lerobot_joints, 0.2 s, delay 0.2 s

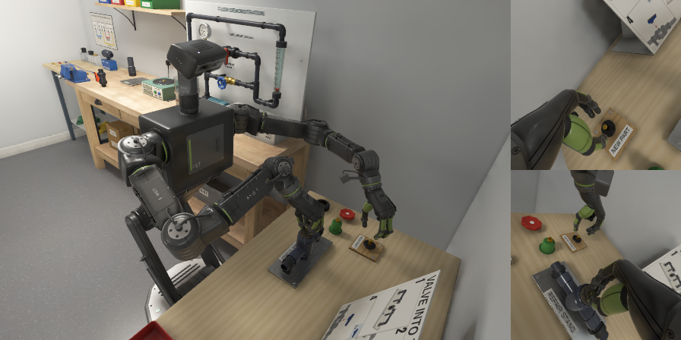R joints 75 16 -67 102 48 -88 52, 497 36 121, 0 0 -100, 91 40 0, 4, tips 16 37 124, 23 58 125, 7 55 125, -9 41 58, -21 41 53. L joints 80 41 -75 76 73 -60 13, 639 215 85, 0 0 -100, -93 37 0, 40, tips 15 -20 124, 24 -75 126, 6 -74 125, -10 -40 66, -21 -39 59. Torso joints 393. Base. Camera 773 -592 713, -52 68 -51, 77 64 5
{"right_j1.pos": 75.1, "right_j2.pos": 16.4, "right_j3.pos": -67.4, "right_j4.pos": 102.3, "right_j5.pos": 48.4, "right_j6.pos": -88.3, "right_j7.pos": 52.0, "right_grip.pos": 4, "right_thumb_x.pos": 15.6, "right_thumb_y.pos": 37.3, "right_thumb_z.pos": 124.0, "right_index_x.pos": 23.4, "right_index_y.pos": 57.8, "right_index_z.pos": 124.6, "right_middle_x.pos": 6.8, "right_middle_y.pos": 55.3, "right_middle_z.pos": 125.2, "right_ring_x.pos": -9.5, "right_ring_y.pos": 40.6, "right_ring_z.pos": 58.4, "right_little_x.pos": -21.4, "right_little_y.pos": 40.8, "right_little_z.pos": 53.1, "left_j1.pos": 80.4, "left_j2.pos": 40.7, "left_j3.pos": -75.4, "left_j4.pos": 75.6, "left_j5.pos": 72.8, "left_j6.pos": -59.9, "left_j7.pos": 13.4, "left_grip.pos": 42, "left_thumb_x.pos": 15.0, "left_thumb_y.pos": -19.5, "left_thumb_z.pos": 124.1, "left_index_x.pos": 23.6, "left_index_y.pos": -74.7, "left_index_z.pos": 125.7, "left_middle_x.pos": 5.9, "left_middle_y.pos": -74.1, "left_middle_z.pos": 125.2, "left_ring_x.pos": -9.9, "left_ring_y.pos": -40.1, "left_ring_z.pos": 66.0, "left_little_x.pos": -21.3, "left_little_y.pos": -39.1, "left_little_z.pos": 59.3, "t1.pos": 392.8, "forward.pos": 0.0, "left.pos": 0.0, "turn_left.pos": 0.0}

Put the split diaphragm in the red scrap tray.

{"right_j1.pos": 75.3, "right_j2.pos": 25.4, "right_j3.pos": -64.2, "right_j4.pos": 112.4, "right_j5.pos": 49.2, "right_j6.pos": -93.4, "right_j7.pos": 56.3, "right_grip.pos": 0, "right_thumb_x.pos": 16.3, "right_thumb_y.pos": 44.8, "right_thumb_z.pos": 121.8, "right_index_x.pos": 23.0, "right_index_y.pos": 55.1, "right_index_z.pos": 123.6, "right_middle_x.pos": 6.5, "right_middle_y.pos": 51.0, "right_middle_z.pos": 123.2, "right_ring_x.pos": -10.4, "right_ring_y.pos": 41.8, "right_ring_z.pos": 57.0, "right_little_x.pos": -21.4, "right_little_y.pos": 41.9, "right_little_z.pos": 51.8, "left_j1.pos": 80.4, "left_j2.pos": 40.6, "left_j3.pos": -75.4, "left_j4.pos": 75.6, "left_j5.pos": 72.7, "left_j6.pos": -59.9, "left_j7.pos": 13.5, "left_grip.pos": 41, "left_thumb_x.pos": 15.1, "left_thumb_y.pos": -19.9, "left_thumb_z.pos": 124.2, "left_index_x.pos": 23.7, "left_index_y.pos": -74.5, "left_index_z.pos": 125.7, "left_middle_x.pos": 5.9, "left_middle_y.pos": -74.6, "left_middle_z.pos": 125.1, "left_ring_x.pos": -10.0, "left_ring_y.pos": -40.5, "left_ring_z.pos": 65.9, "left_little_x.pos": -21.0, "left_little_y.pos": -39.1, "left_little_z.pos": 58.9, "t1.pos": 393.5, "forward.pos": 0.1, "left.pos": 0.0, "turn_left.pos": 0.0}
